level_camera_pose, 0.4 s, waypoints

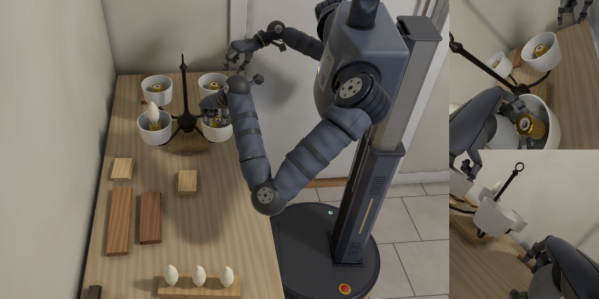R 32 932 1417, -48 85 -23, -77 -53 -36, 32, tips 15 14 124, 15 79 126, 6 44 74, -10 40 66, -21 39 60. L -19 898 1066, 0 100 0, 65 0 -76, 21, tips 8 -22 124, 22 -72 125, 7 -45 70, -10 -42 61, -21 -41 56. Base. Camera 1894, 0 69 72, 100 0 0
R508733604452585477423447464032t500500500i500500500m500500500r500500500l500500500 L495724517500600500565500424021t500500500i500500500m500500500r500500500l500500500 B500500500

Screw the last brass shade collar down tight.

L495724517500600500565500424002t506480495i496522495
